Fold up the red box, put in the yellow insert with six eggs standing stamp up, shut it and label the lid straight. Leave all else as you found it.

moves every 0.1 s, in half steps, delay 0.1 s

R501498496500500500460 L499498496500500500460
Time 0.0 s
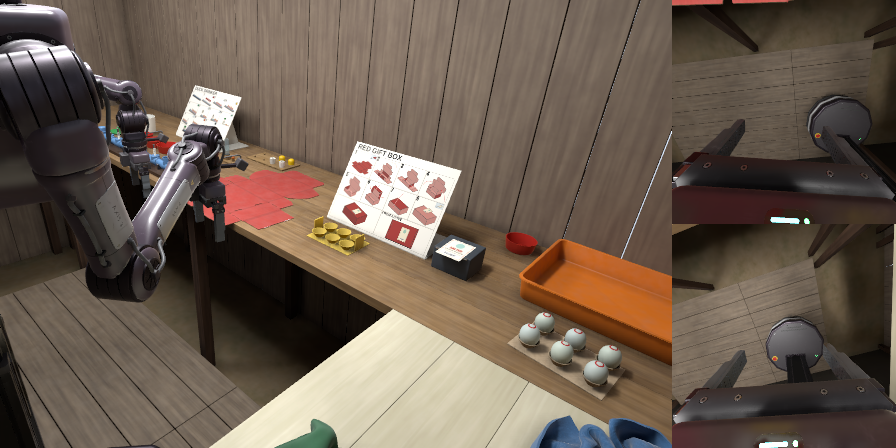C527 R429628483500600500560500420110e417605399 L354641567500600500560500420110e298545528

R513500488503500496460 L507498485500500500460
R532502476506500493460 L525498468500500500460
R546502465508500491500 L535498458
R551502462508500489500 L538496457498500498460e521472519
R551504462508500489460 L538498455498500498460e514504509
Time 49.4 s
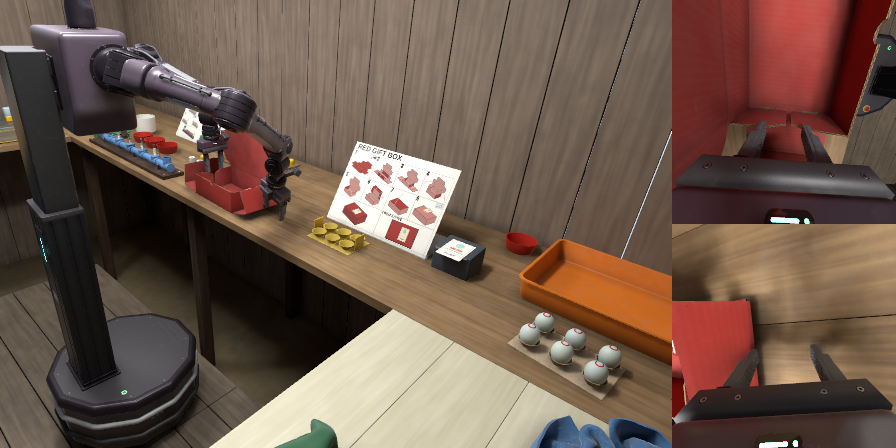C527 R452673609489594532571530437074e436566528 L384659676503600502430504429050e318558694

R477482534546488522500
R474486535546488524500
R466488536543486529500e497528516
R460488535536486532500e498532528
R456482536527488526500e499528526
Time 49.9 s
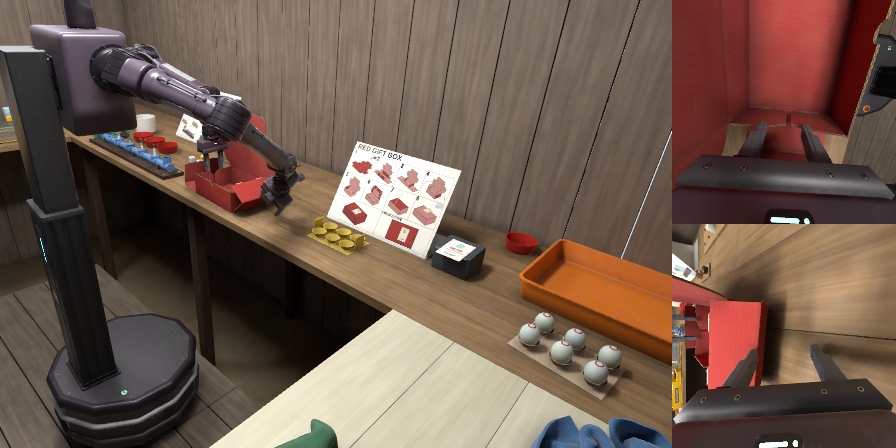C527 R446668617464567565565568465075e434571524 L384659676503600502430504429050e318558694

R455476538517492516477
R457468538
R462464537498500498500
R466468536495502495500
R471478533493502494500
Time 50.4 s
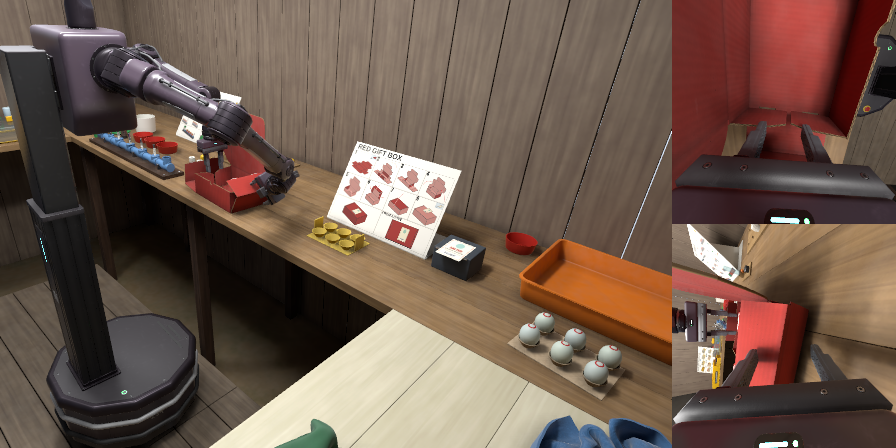C527 R435661627452553570557580479075e434573526 L384659676503600502430504429049e318558694

R478490528490504490500
R481500525485506485500
R483504521478510479500
R486506519471514472500
R488510516463516464500e513486535
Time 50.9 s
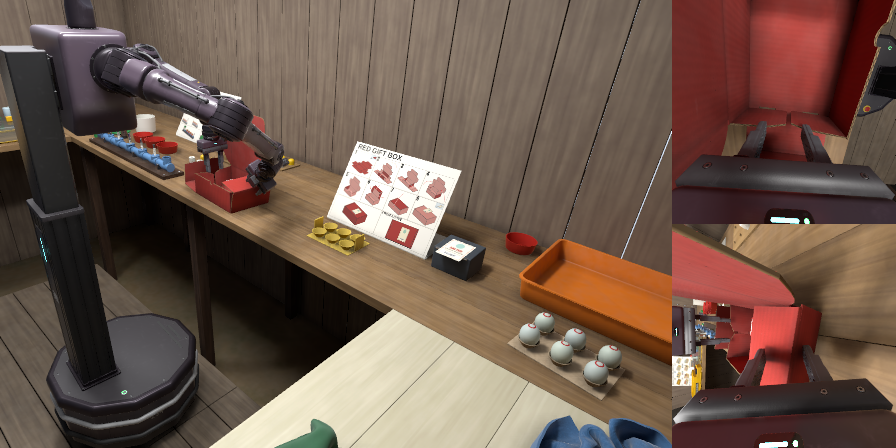C527 R430659633464567565564568466052e435571527 L385659676503600503430504429049e318558694

R491512512457516460484e515488554
R496516509456518458500e515494577
R499518506458518458490
R501520504463516462468
R504524501470512469460
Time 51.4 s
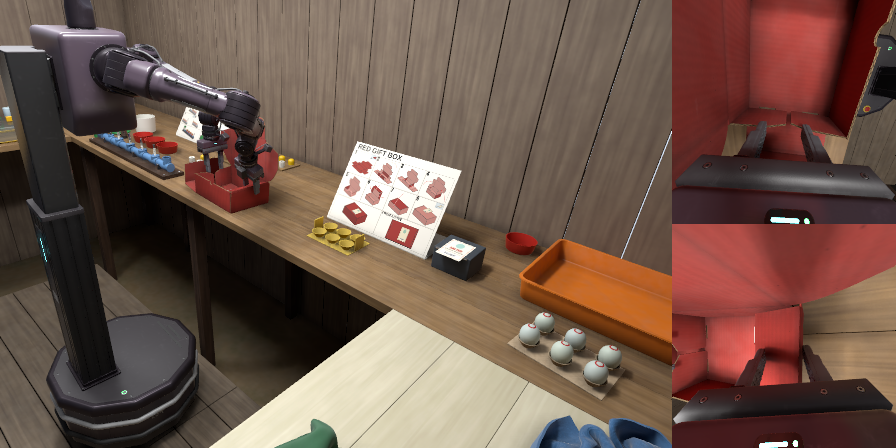C527 R428662636503593537574523436052e438569543 L385659676503600502430504429049e318558694

R509528494479508481460
R515528487490506490460
R518526483
R516524483496500499467
R513522486
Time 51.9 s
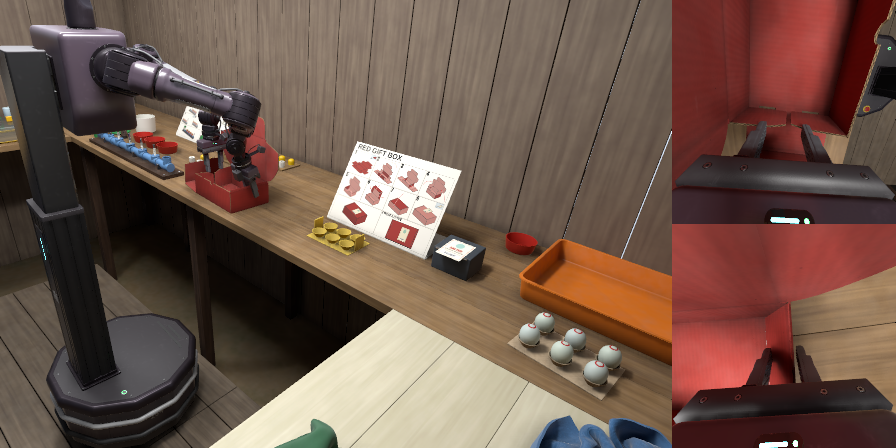C527 R429668636521595522571501430027e436572554 L384659676504600502430504429050e318558694

R508526489
R506530493498500500500
R503534495 L496512499
R501536494 L496508499
R499534494 L496504499
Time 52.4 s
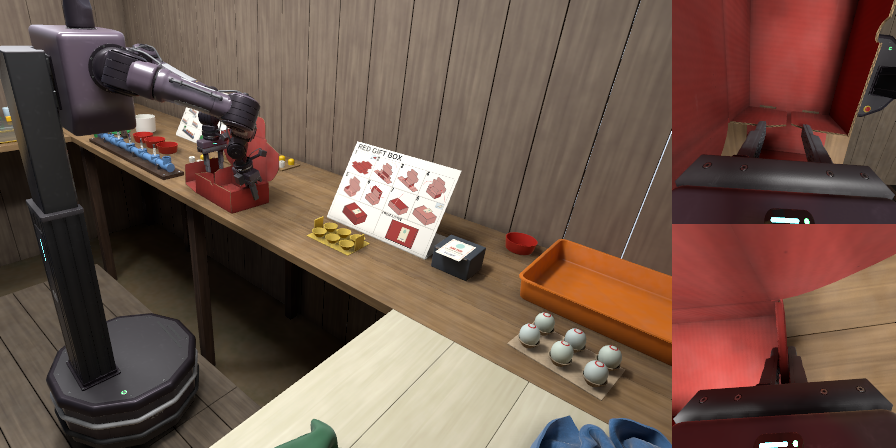C527 R431671634522595522571500429011e436573554 L384659676503600502430504428050e319558694

R497528493 L496502499
R495520493 L496500497
R493524492e496506509
R493528492e496506509 L496498499
R493534492 L496498499
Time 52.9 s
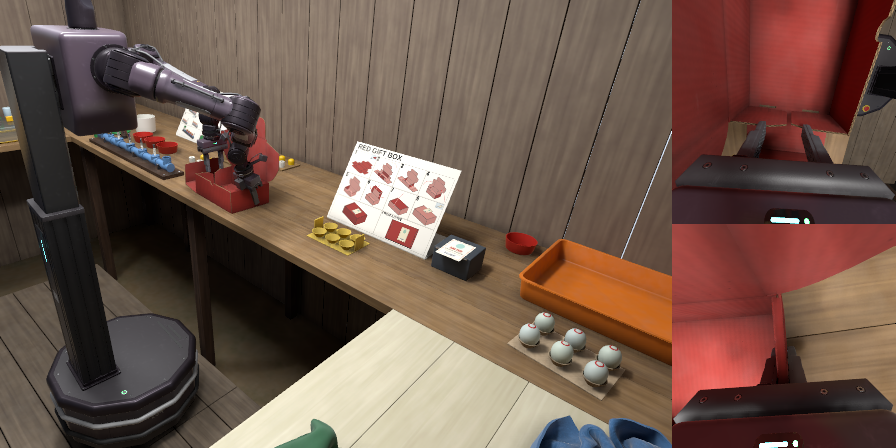C527 R432675634522595522571500429010e435574554 L384659676503600502430504428051e318558694

R493540492 L498498500
R493540494
R493540494
R495540495 L502502500
R495538495502498500504
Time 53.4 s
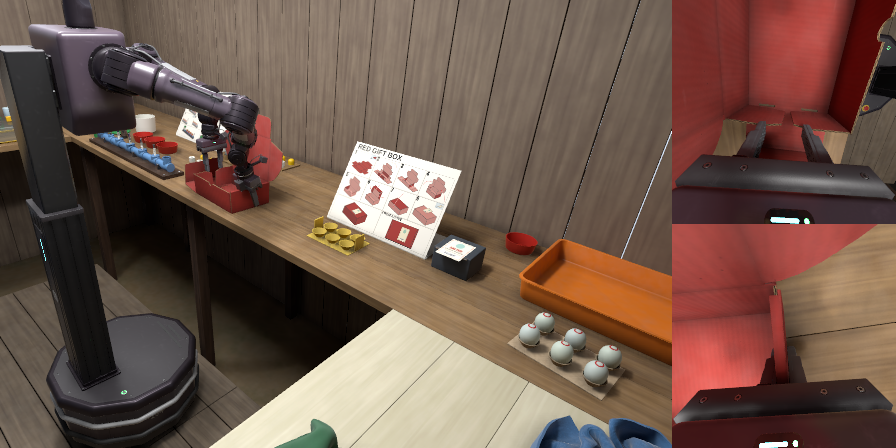C527 R431677634521596520570500429010e435575556 L384659676503600502430504428051e318558694

R495538495
R495540495
hold
hold
hold
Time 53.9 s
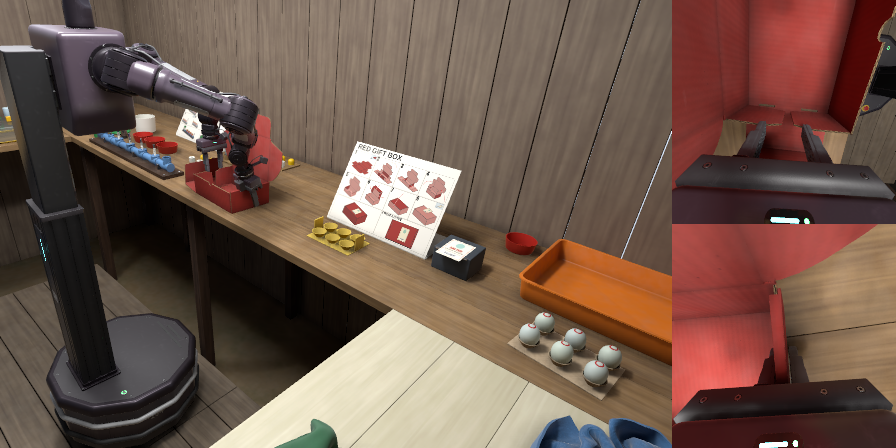C527 R431677634519596520571500429014e435575556 L384659676503600502430504428050e318558694

hold
hold
hold
hold
L500478500
L497452504
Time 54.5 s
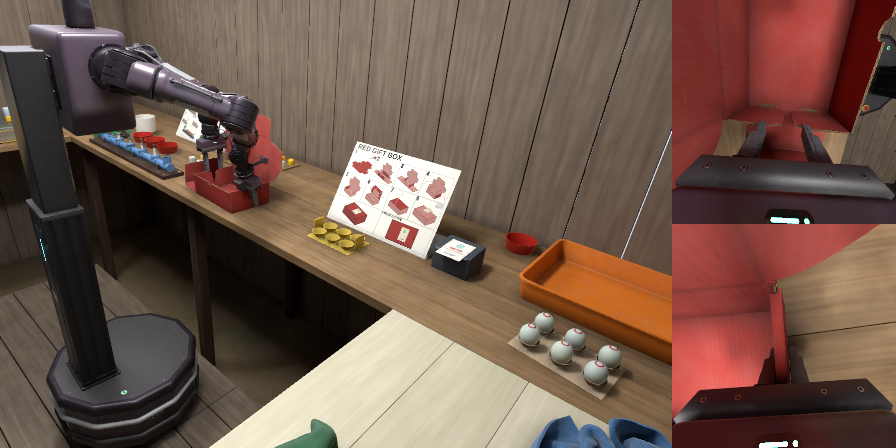C527 R431677634518596520571501430014e435575556 L384658676503600502430503428051e318558694

L478440518500496500500
L459444532500488500524
L457466538496468499500
L466490538492446498500e448500516
L470502537491436496500e452506513
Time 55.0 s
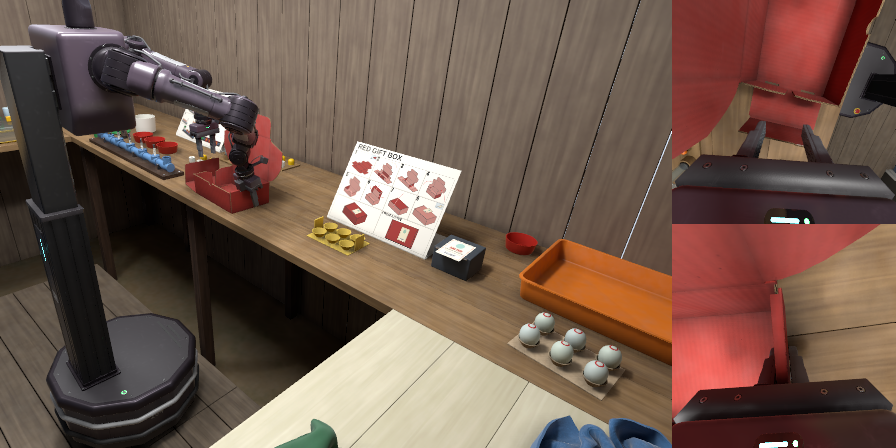C527 R431677634518596520571501430014e435575556 L375645683504600501445503417059e308552698

L470502535491436496500e447506511
L471502533493436496500
R499534494 L470504535493436496500
R499524494 L470502535491436496500
R499512494 L470502535491436496500
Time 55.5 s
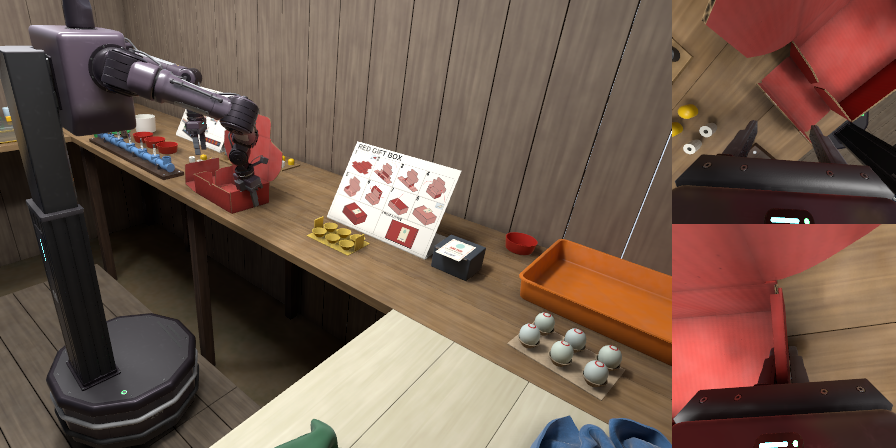C527 R431677634518596520571501430014e435575556 L367646692509600497504496400075e293554701

R499510496 L471500533493436496500
L467500530493438496500
L467500530493438496500e458500497
L469510530493440496500
L481546521495464497500
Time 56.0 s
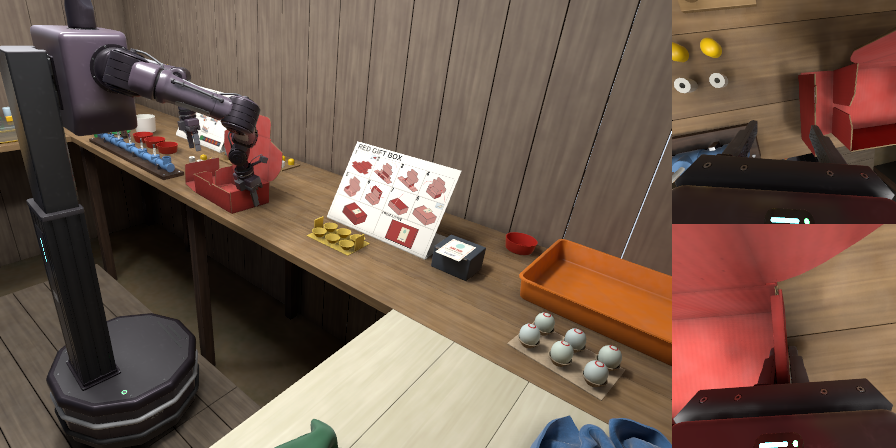C527 R431677634520596520571500430014e435575555 L358647702515599496561487422075e278556701

L491588506498488500500
L506602493
L513596484
L513574484e540532496
L511550488e529522496
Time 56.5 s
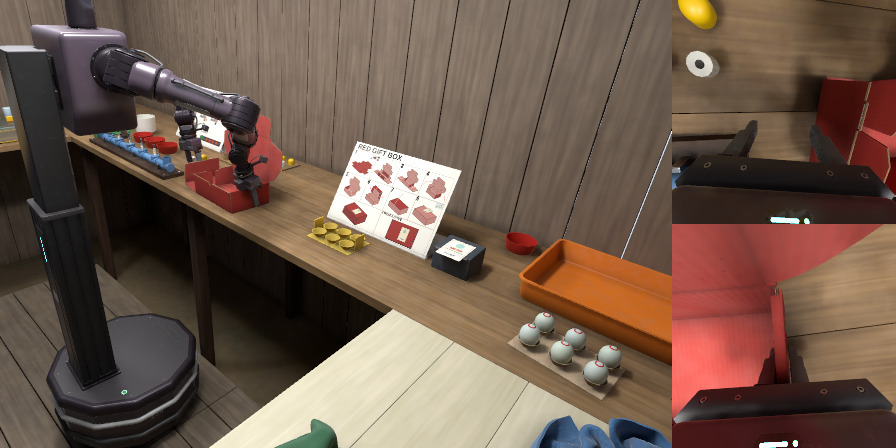C527 R431677634520596520571501430014e435575555 L358670702516599495569486429075e280565699

L514526482e523516497
L519508475497502495500e513510499
L518494481492504480500e478502499
L520484484485504464500
L523480480481506455500
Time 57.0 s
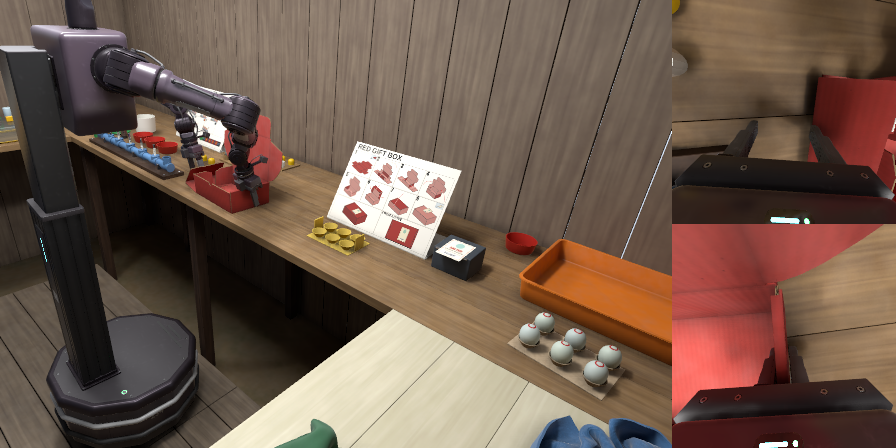C527 R431677634520596520571500430014e435575555 L362674699526596491566476429073e282568699

L527480477477510452500
L532484476477514452500
L534486472477514452500
L536486463471514455500
L534486454467516462500
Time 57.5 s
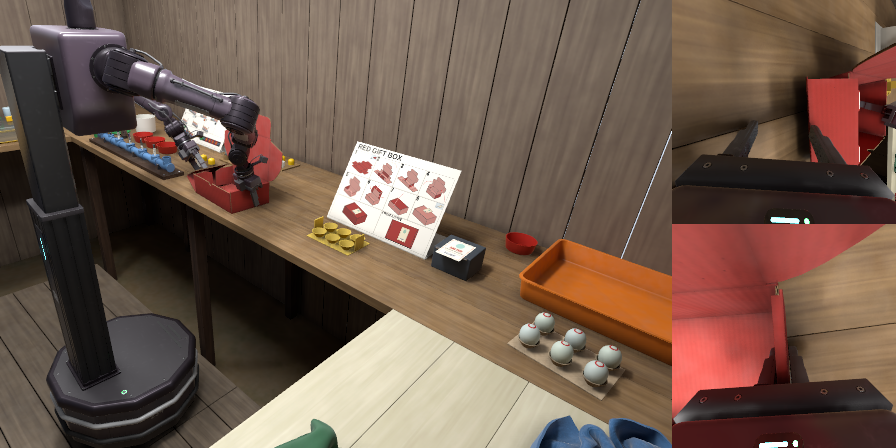C527 R431677634520596521571500430014e435575555 L369669694562572469540437433074e269571696

L537484452471514472500
L540478453481508482477
L541472451e516502501
L538464455504500501500
L535464460505500503500
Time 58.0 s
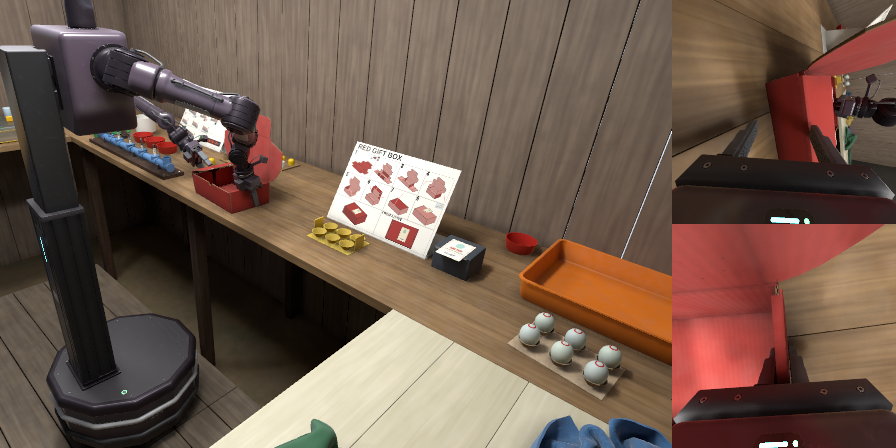C527 R431677634520596520571501430014e435575555 L379663683570552452521420444075e272577695

L531474468505498505500
L528488473509496508500
L525498479514494513500
L522502482520492521500
L519506486529488528500
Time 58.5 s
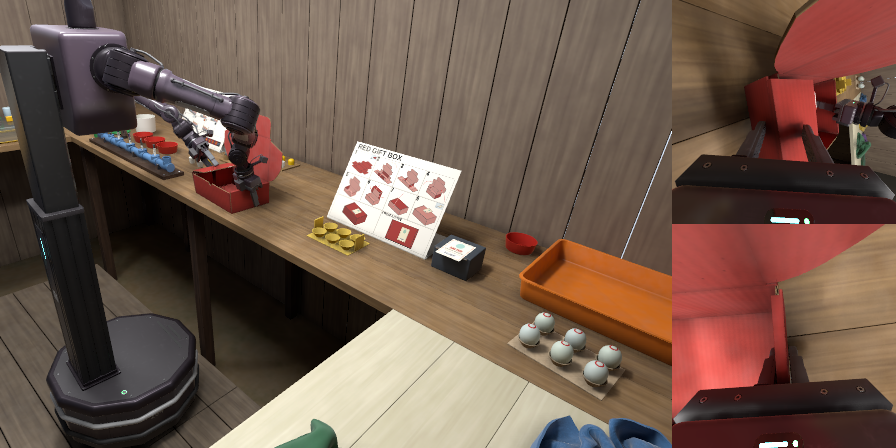C527 R431677634520596520571500430014e435575555 L386659676567563460531428438052e274575696

L515508489535486536500e553484511
L510510492540484541490
L509514494544482542490
L507518497544482542468
L502522500539484537500
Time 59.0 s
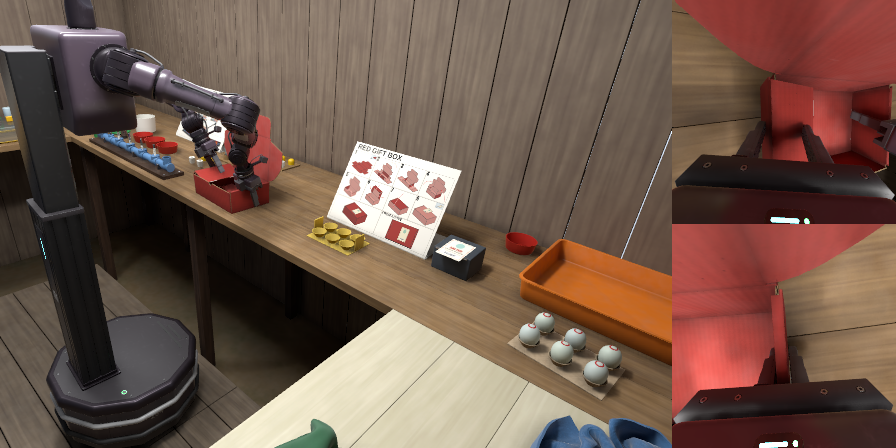C527 R431677634520596520571500430014e435575555 L390662674542591497560470426052e290572698

L499524504532486531460e604504473
L494524507522490521466
L492522511512494511500
L491526504
L488534508
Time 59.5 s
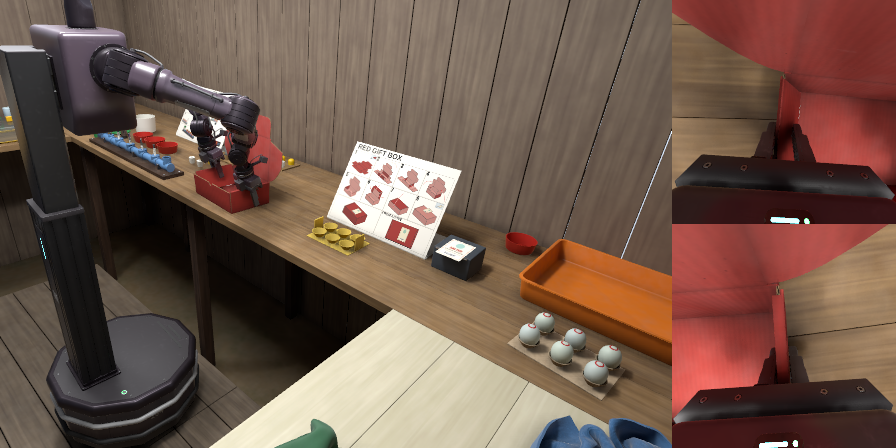C527 R431677634520596521571500430014e435575555 L389666676522595521570500429022e311573693

L489538506
L491540502
L494540501
L494538499
L494534499
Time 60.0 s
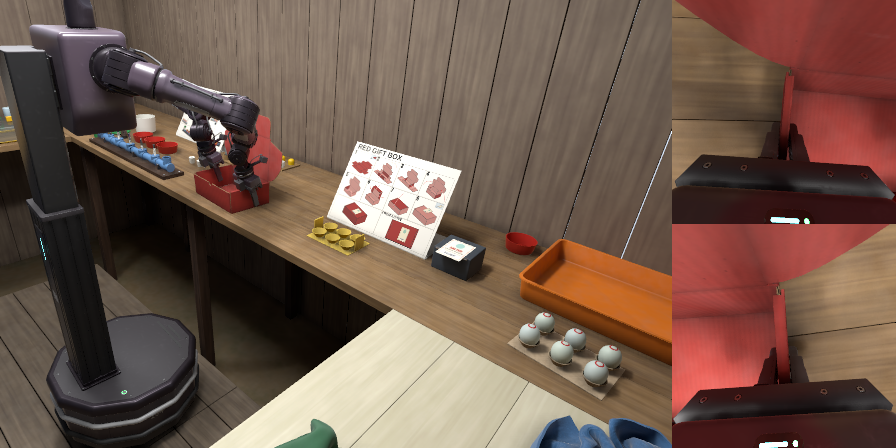C527 R431677634520596520571500430014e435575555 L388671678522595521570500429012e310575693

L493532496
L495524497
L493522496498500502500
L493526494
L493530494
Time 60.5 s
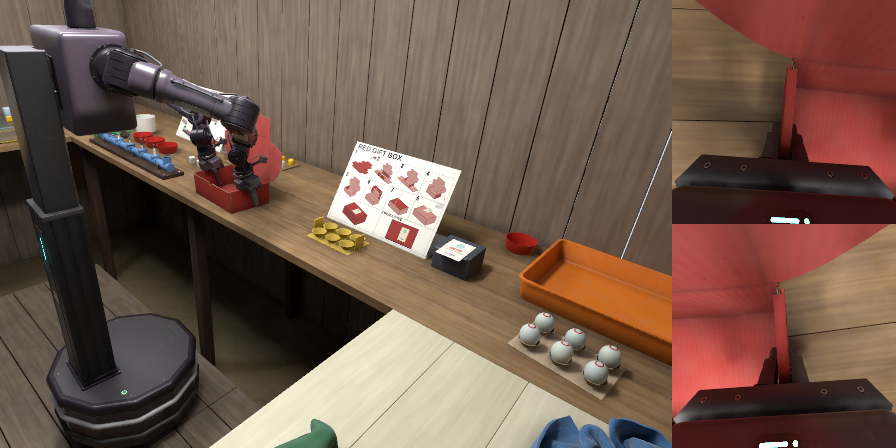C527 R431677634520596520571500430014e435575555 L388675678522595522570500429010e311577692

L493534494
L493540494
L493544496
L495544497
L495542497
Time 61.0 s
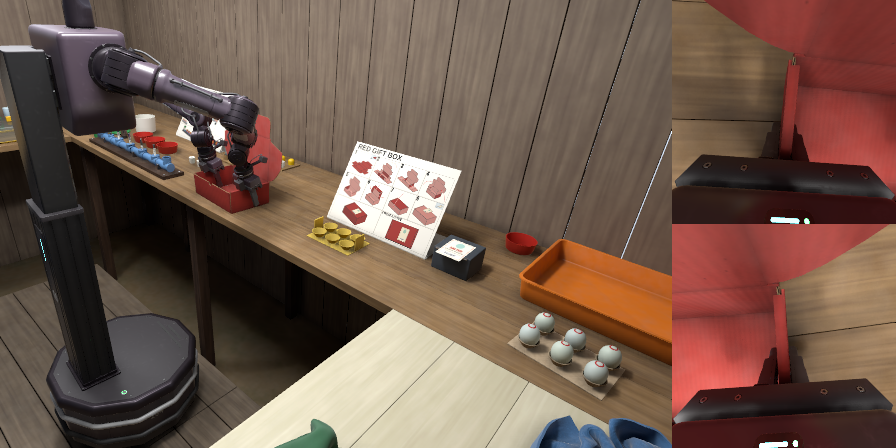C527 R431677634520596521571500430014e435575555 L387677677520596520570500429011e311578691

L495542497500500498503
hold
L494544499
Le503510495
L494542499
hold
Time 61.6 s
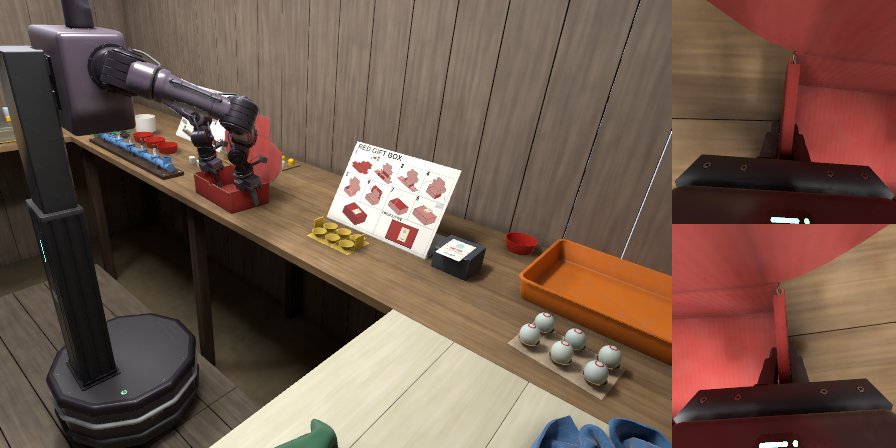C527 R431677634520596520571500430014e435575556 L387677677520596518570499429014e312577691

hold
hold
hold
L496522501
L496504501507500497494
L498494502
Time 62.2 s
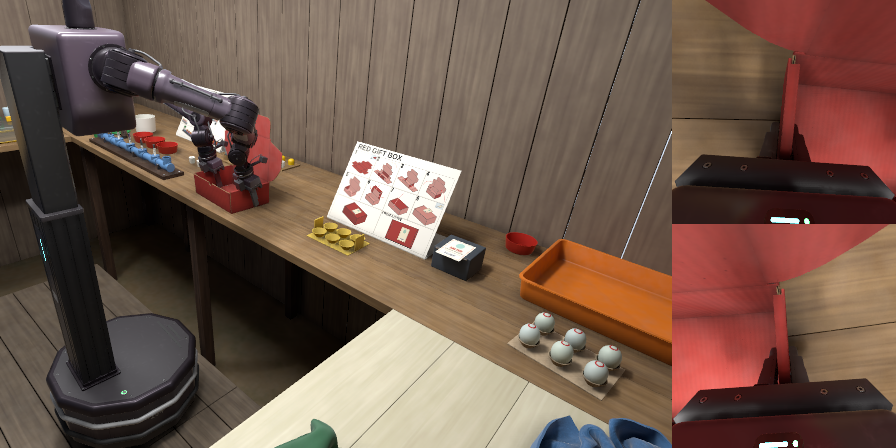C527 R431677634520596520571500430014e435575555 L387677677520596518570499429014e312577692

L500490502
L500492500
hold
hold
hold
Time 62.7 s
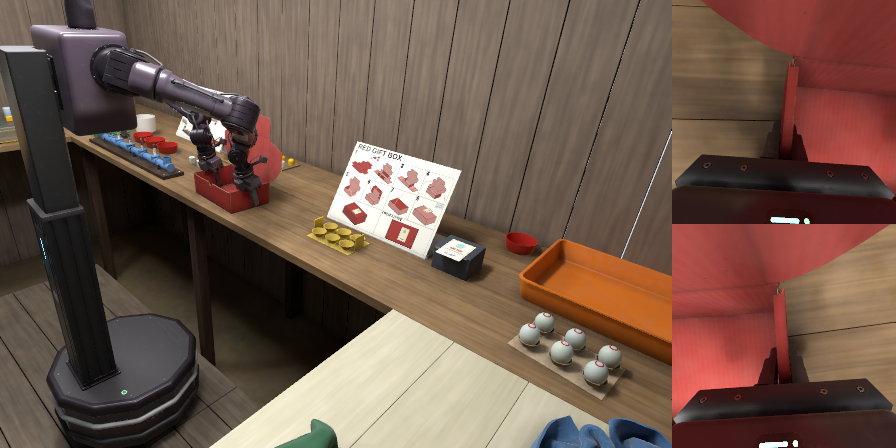C527 R431677634520596520571500430014e435575555 L387675677521596521570500429009e311576692

hold
hold
L498504498
L499512496
L497518495
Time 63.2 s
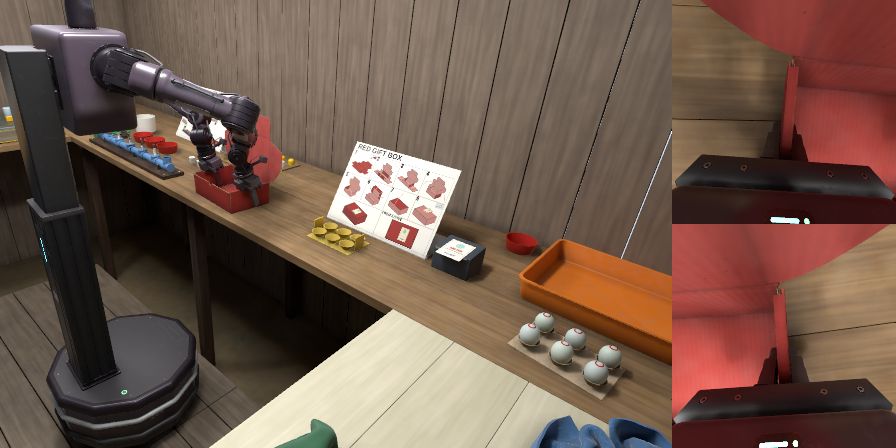C527 R431677634520596520571500430014e435575555 L387675677521596521570500429009e311576692

L497526495
L497534495
L497540495
L497542495
L497542495
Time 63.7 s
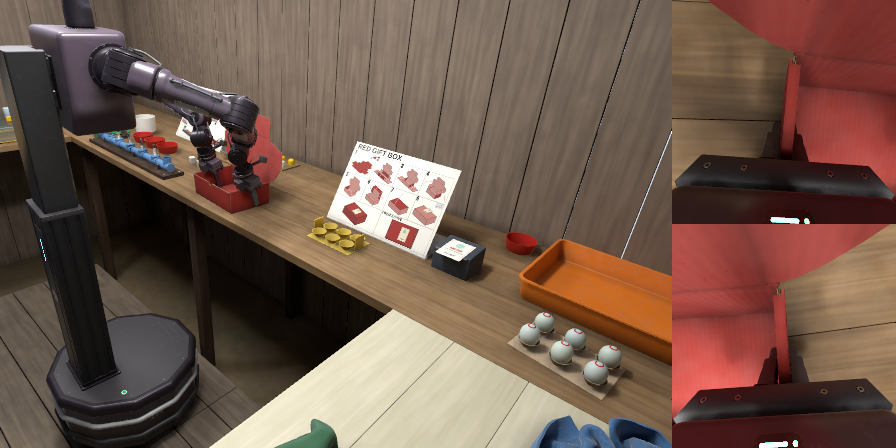C527 R431677634520596521571500430014e435575555 L387677677520596521570500429010e311577692

hold
L496540497500500498504
L498540498
L498540498
L498540498
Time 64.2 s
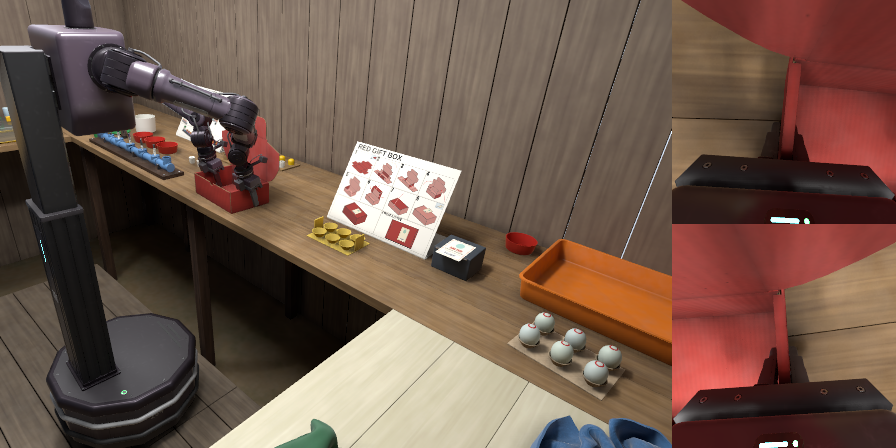C527 R431677634520596520571500430014e435575556 L387677677520596519570500429014e312578691

hold
hold
hold
hold
R499504496500500498514 L498516502507500497514
R497488493 L496488499e499490504
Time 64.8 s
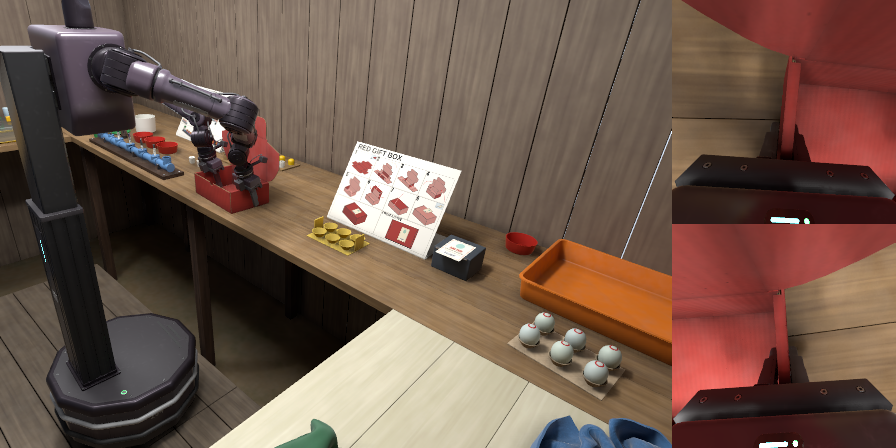C527 R431677634520596520571500429014e435575556 L387677676520596517570498429014e311578691

R492450488 L491442494e493468515
R484408480e516456471 L482394486505500497540
R483390474e517450469 L472376488491500494540
R494396470500500500494e513454468 L464384498473502490536
R527426461e508464453 L450404526461506490500
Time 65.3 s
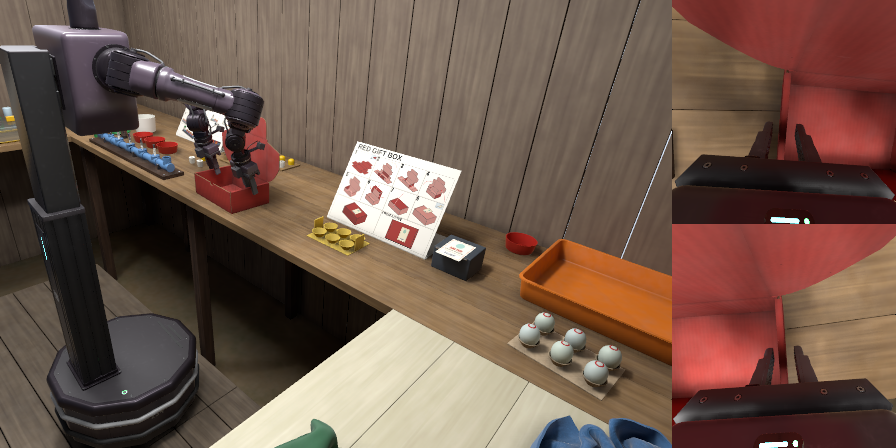C527 R429660630521596521571500430028e438567549 L384658675522596516570496428039e305569697

R563456452498498502500e503470439 L438422552455506489500
R583482444495498505500e499476436 L432432563453506488500
R592496442495498505500e495484446 L432438563455508489500
R592502440497498504500e493486456 L442450553463506490500
R592502442497498504500e494490462 L457466538473504492500
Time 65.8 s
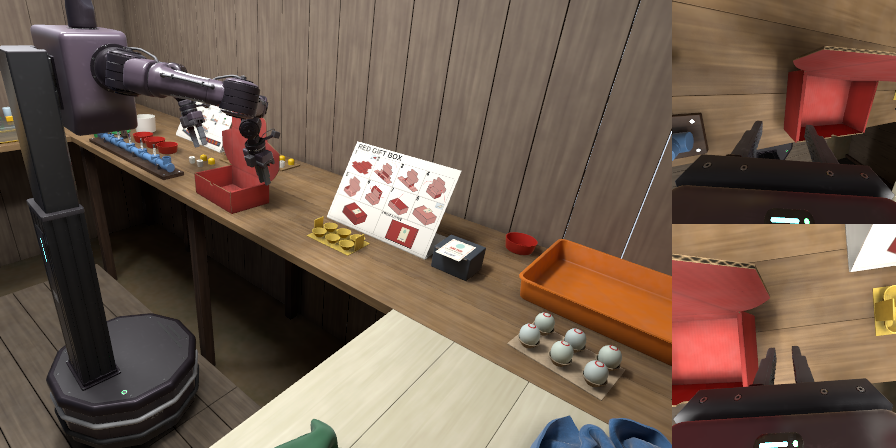C527 R446648617518597518572500431022e439559533 L368636687533592476563460433061e272558699

R594500442497498504500e494492470 L478482518484502497500
R594502442497498504500 L493494505
R592504442496498501500
R590508443496498501500
R586520442497498504500
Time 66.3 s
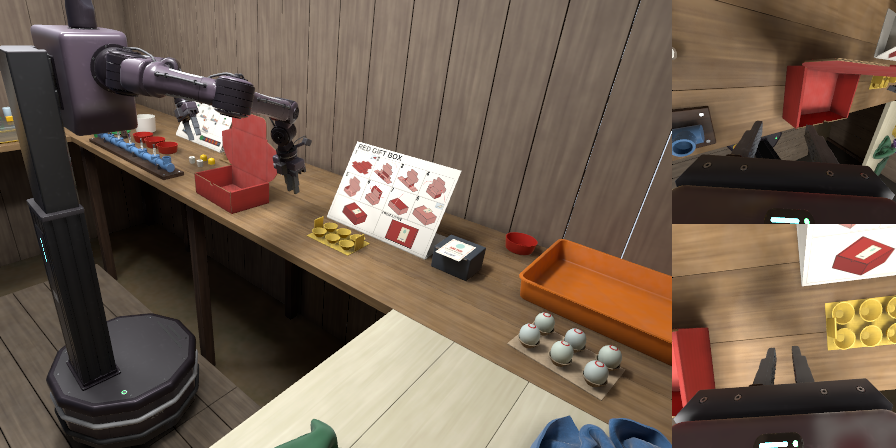C527 R473649601515598516574500432022e437557525 L362631693535586464560450438061e267557698

R577534445497498504500
R560536457496498501500
R541528472
R517516485
R503504495500500500500
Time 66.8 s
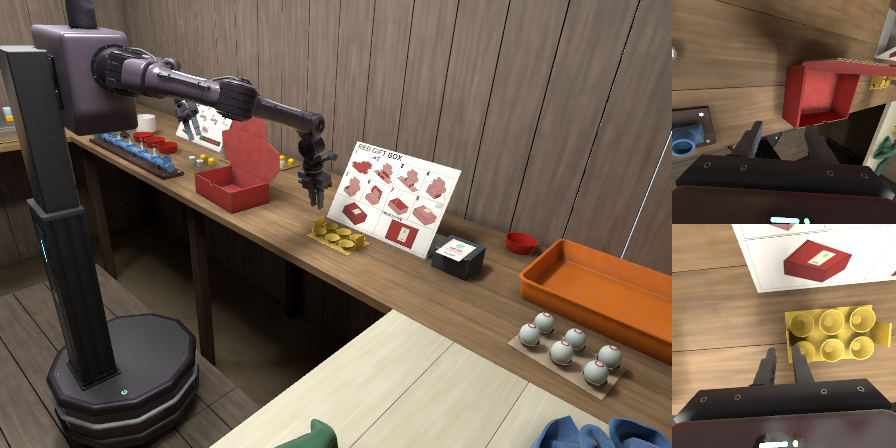C527 R492657589512598513575500434022e438560528 L362632693535587464561450438061e267557698

hold
hold
hold
hold
R496498499
hold
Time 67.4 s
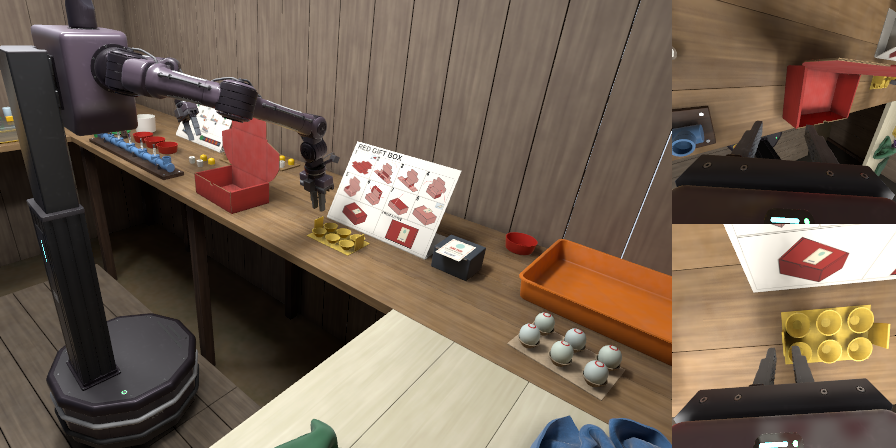C527 R493658588512598513575500434022e438560529 L362632693535587464561450438061e267557698

hold
hold
R500548502e506518532
R501588506
R498570508
R498530502
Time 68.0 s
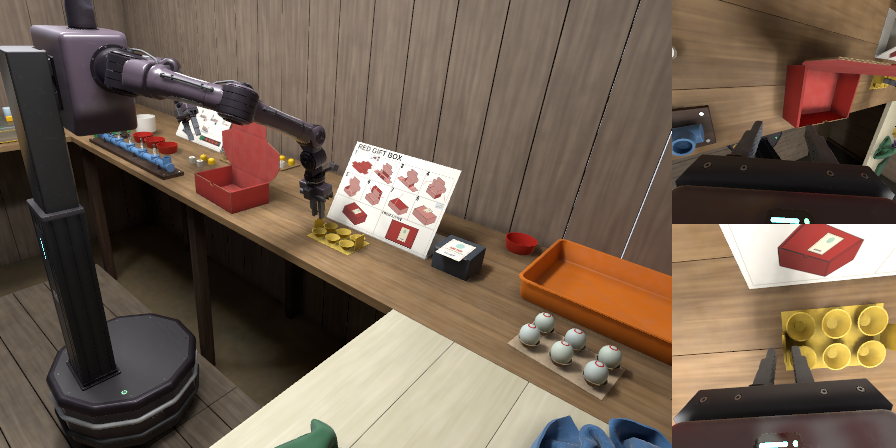C527 R493668589511598513575500434022e438564534 L362632693535587464561450438061e266557698

hold
R496498497
hold
R498500500500500500478
hold
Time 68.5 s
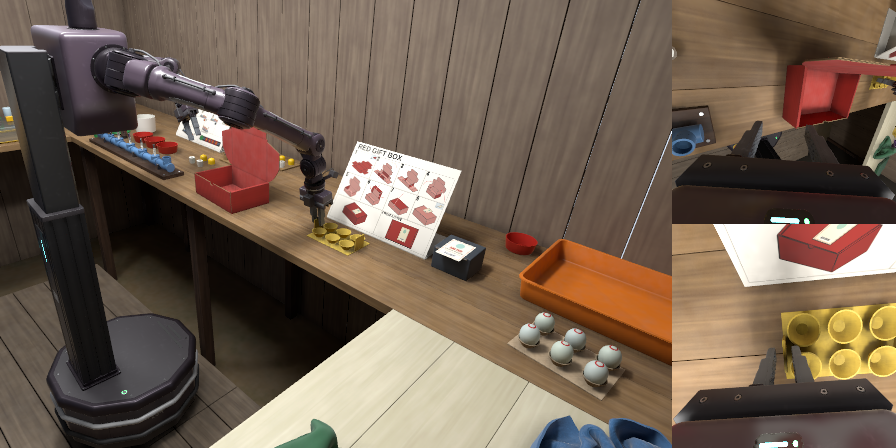C527 R493672589512598513575500434022e438566535 L362631693535587464561450438061e266557698

R498498500
hold
hold
hold
hold
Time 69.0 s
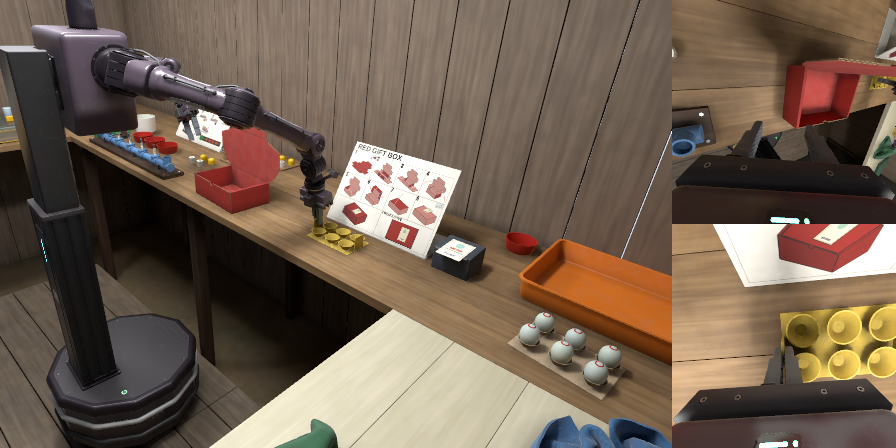C527 R493672590511598513575500434003e438566535 L362632693535587464561450438061e266557698

hold
R498446500
R494394501
R483382503
R463398513
R432436531500502500500e498474481
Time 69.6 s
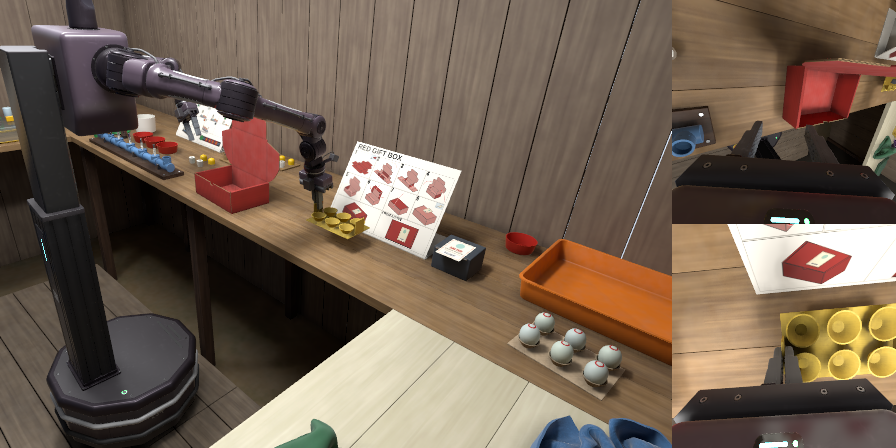C527 R492654590512598513575500434003e438559528 L362632693535587464561450438061e266557698

R403478545
R389496552500502500500
R389498552500504502500
R387500550
R389498550500502500500
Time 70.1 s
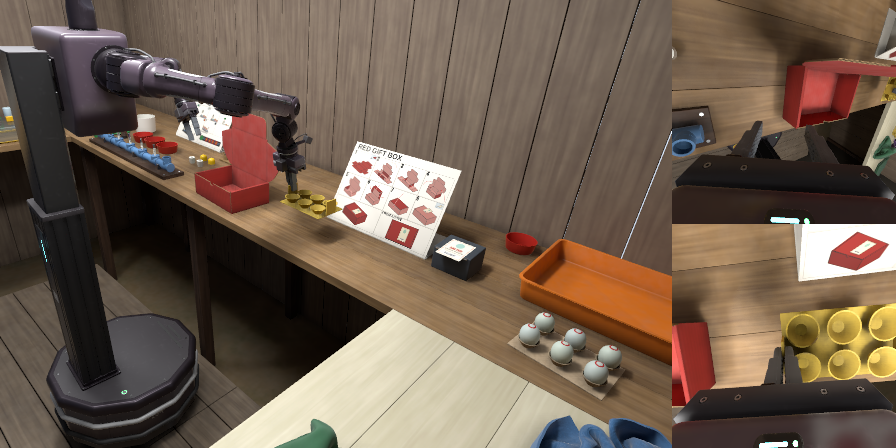C527 R467646602512598513573500432003e437556525 L362632693535587464561450438061e266558698

R391498553500504500500e510506549
R394498559500504500500e511508564
R404500570500504500500e509512584
R412500580e506514599
R415498586500502500500e500512608
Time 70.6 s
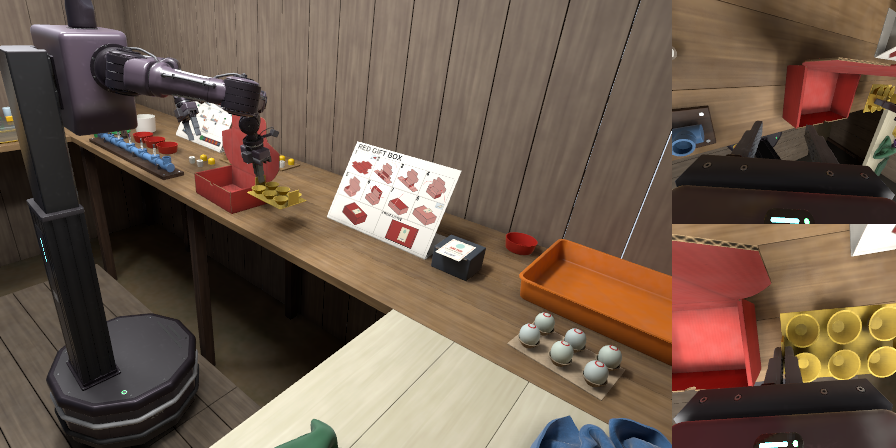C527 R437646618513598512571500429003e439559539 L362632693535587464561450438061e267557698

R417498585500502500500e490502614
R417498585e482488617
R417498585
R417498585
R417498585
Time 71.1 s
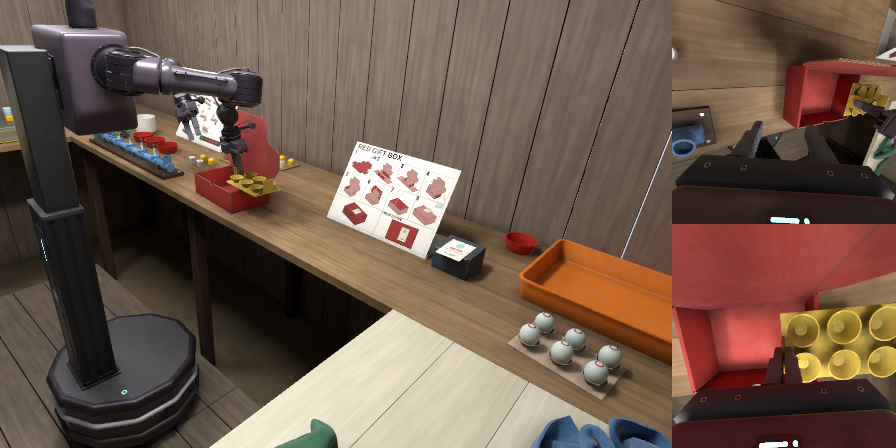C527 R414646643513598512570500428003e435559570 L362632693535587464561450438061e267557698

R417498585
R420506581
R440538563
R463570541
R486574519
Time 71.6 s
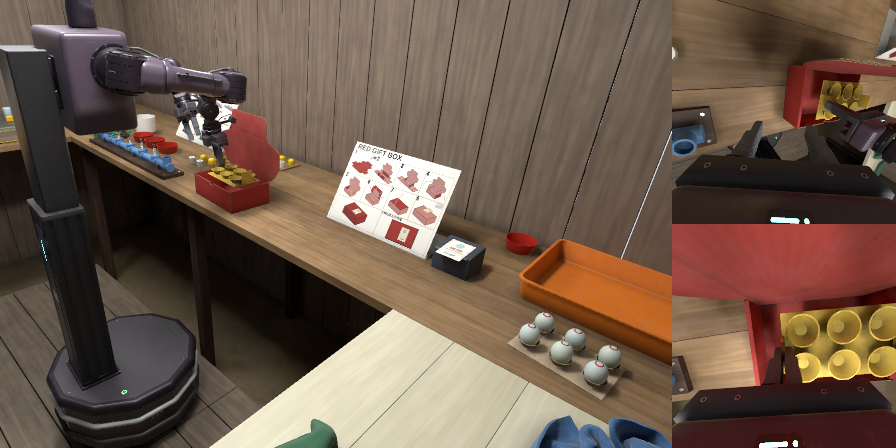C527 R392650665513599511570499428003e419564595 L362632693535587464561450438061e267557698

R501562504
R505552497
R503544496
R501532496
R500520498
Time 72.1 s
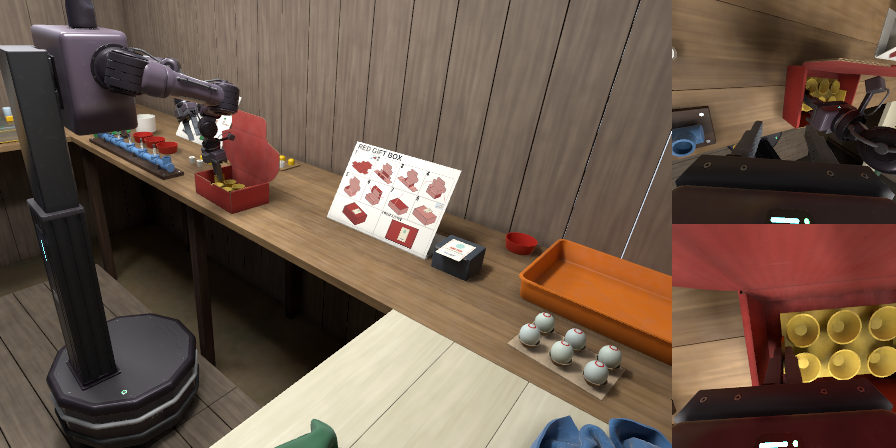C527 R390667668513598512570500428003e413573598 L362632693535587464561450438061e267557698

R498510498
R499504496
R501500496
hold
hold
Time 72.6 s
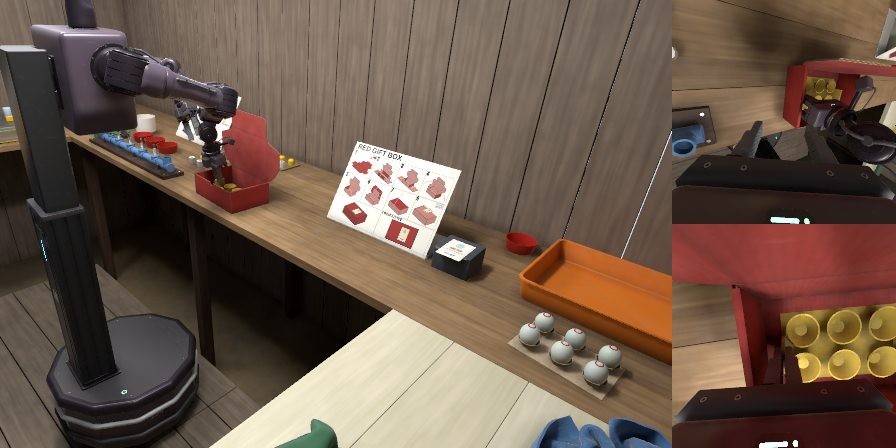C527 R390671668513598512570500428003e412575598 L362632693535587464561450438061e267557698

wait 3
R501498494
hold
hold
R501498496
hold
R501498496500500500513
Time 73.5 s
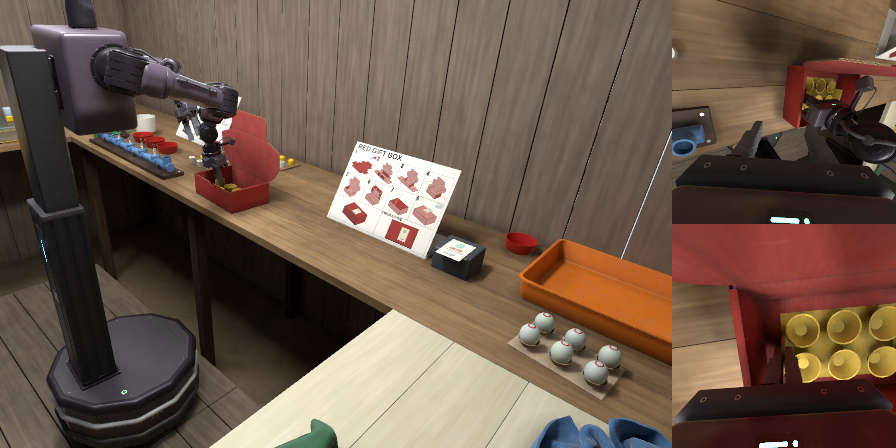C527 R391671668513598512570500428003e413574598 L362632693535587464561450438061e267557698

hold
hold
hold
R498498498
hold
R499490496
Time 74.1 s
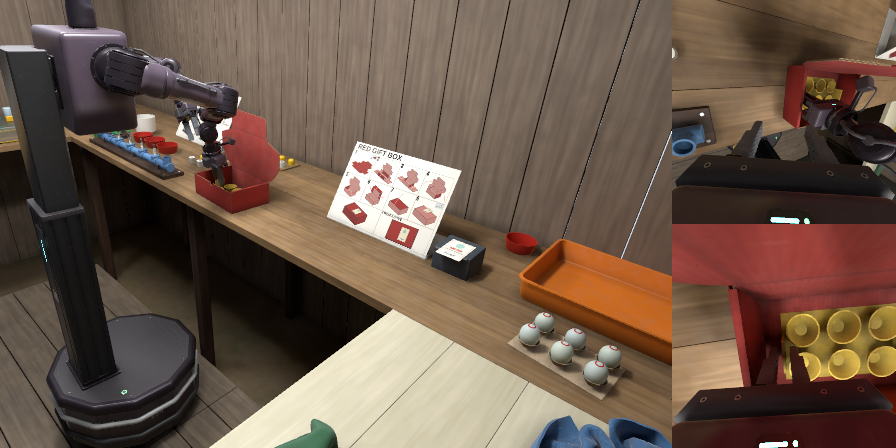C527 R391671668513598512570500428016e413574598 L362632693535587464561450438061e267557698

R497446493e512472502
R498402489e525450497
R512394474e537450481
R532412454502500498512e546448465 L504502493504500501468
R559452435503500496500e555466440 L525522477520498504500
